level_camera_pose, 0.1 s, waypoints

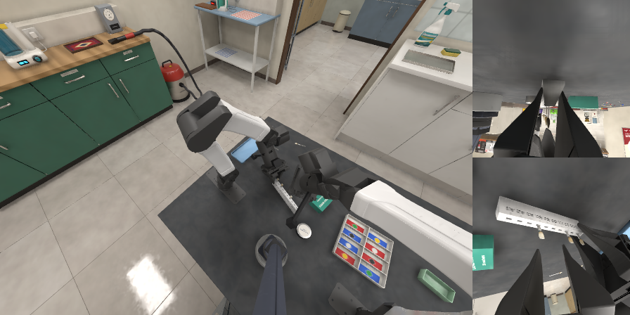R 207 547 220, -1 88 48, -92 -19 33, 30. L 167 611 302, 41 68 -61, 88 -12 46, 23. Camera 634, 0 82 57, 100 0 0
R552637305499588548408481533030 L542653325541568439588488546023

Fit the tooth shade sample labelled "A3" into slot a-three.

R550637307488581557402480508029 L542653325541568439588488546013
